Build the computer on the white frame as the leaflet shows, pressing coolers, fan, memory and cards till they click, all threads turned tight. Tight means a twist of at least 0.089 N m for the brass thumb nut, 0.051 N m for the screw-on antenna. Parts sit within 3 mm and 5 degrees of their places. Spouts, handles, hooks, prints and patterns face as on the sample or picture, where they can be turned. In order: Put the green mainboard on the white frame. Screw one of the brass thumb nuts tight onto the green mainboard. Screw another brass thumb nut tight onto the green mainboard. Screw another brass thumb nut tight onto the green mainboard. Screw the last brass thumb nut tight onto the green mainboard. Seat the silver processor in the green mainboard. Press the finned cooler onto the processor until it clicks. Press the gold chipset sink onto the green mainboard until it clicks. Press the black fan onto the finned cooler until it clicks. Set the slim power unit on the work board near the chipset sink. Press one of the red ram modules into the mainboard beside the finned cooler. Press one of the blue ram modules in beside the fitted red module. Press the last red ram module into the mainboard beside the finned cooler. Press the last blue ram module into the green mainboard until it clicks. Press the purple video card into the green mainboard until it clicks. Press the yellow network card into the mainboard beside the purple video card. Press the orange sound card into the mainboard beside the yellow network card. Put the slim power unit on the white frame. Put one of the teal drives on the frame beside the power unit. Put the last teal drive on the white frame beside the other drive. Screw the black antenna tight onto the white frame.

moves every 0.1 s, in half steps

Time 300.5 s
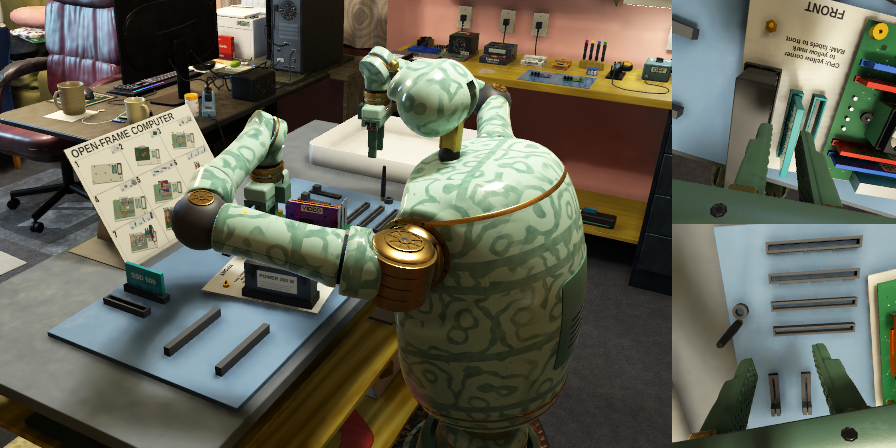C526 R525646659500600501468501405049e590614658 L463656559501600501535498594022e444615490

L367492488498510501500e498478467
L362500488498510501500
L361504489498508501500
L359508490499508503500
L362514491499508503500
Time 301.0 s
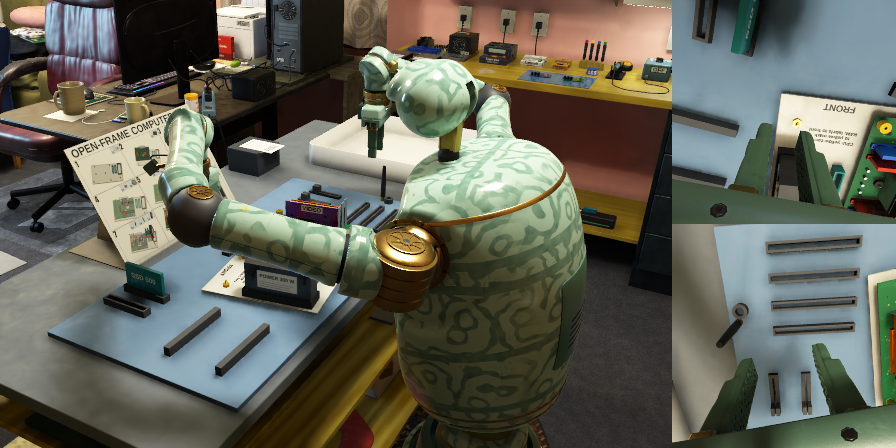C526 R525646659500600501468501405049e590614658 L428655555501600500542499591022e444612488

L369522491499508503500
L380532494499508503500
L409554498
L441570501
L468552504501502502500
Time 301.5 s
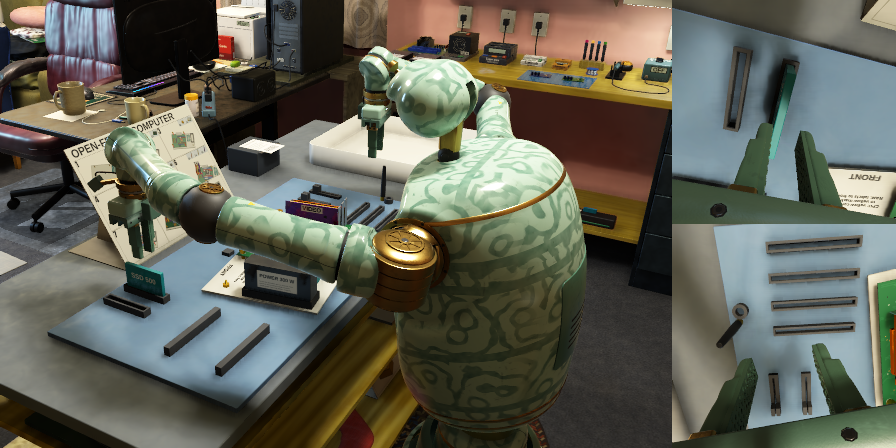C526 R525646659500600501468501405049e590614658 L403665552501600500547500588022e445617499

L485524506
L492506507
hold
hold
L497510502
